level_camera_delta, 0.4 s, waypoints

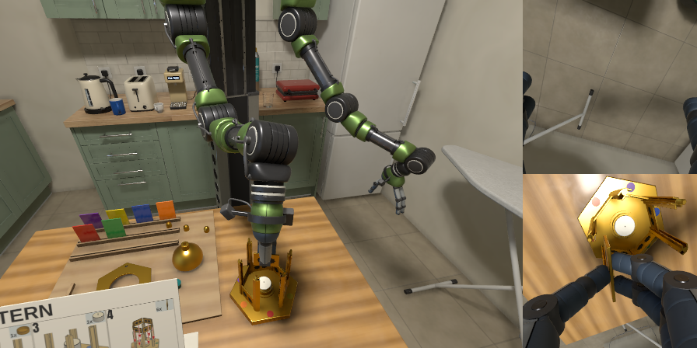R 14 418 340, 1 100 9, 8 -9 99, 0, tips 0 -7 145, 12 8 146, -12 8 147. L 521 645 807, 0 100 0, -45 0 89, 126, tips 0 75 145, 12 -74 147, -12 -74 147. Base. Camera 1484, 1 54 84, 100 -1 0

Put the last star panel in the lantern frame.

R514520492500470500500t500515493i500487494m500487494 L500500500500500500500 B500500500
